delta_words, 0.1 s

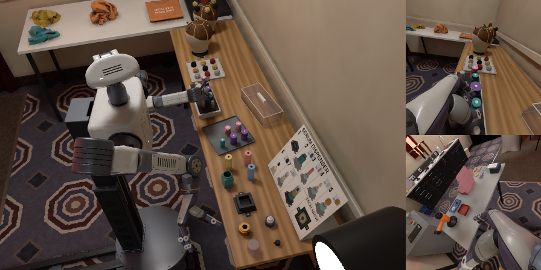R -48 1006 502, 63 51 -58, -77 41 -49, 96, tips 15 -12 123, 21 106 124, 4 106 125, -13 107 122, -28 104 102. L -32 1327 1549, 60 72 35, 51 0 -86, 17, tips 15 -24 124, 16 -69 126, 7 -43 72, -10 -40 65, -21 -39 58. Base. Camera 1439, -4 74 68, 100 5 0

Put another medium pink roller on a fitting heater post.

R right 0 L right 8 up 18 near 22 cw 6 open 2t500503500i500497500m500500502r500500500l500500500 B500500500
